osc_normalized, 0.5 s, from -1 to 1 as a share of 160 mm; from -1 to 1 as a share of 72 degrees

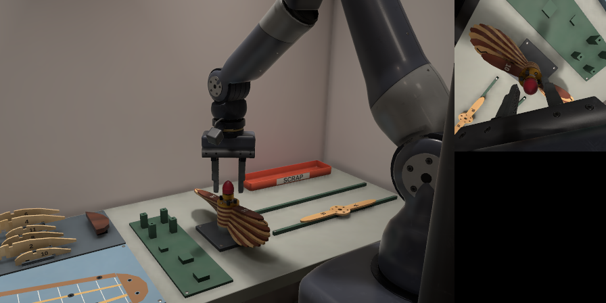R 484 102 117, 0 1 -100, 53 85 1, 42. Base. Camera -277 539 476, 83 -47 -30, -50 -87 0

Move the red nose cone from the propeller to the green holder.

[0.003, 0.003, -0.003, -0.001, 0.002, 0.000, 0.68, 0.000, 0.000, 0.000]
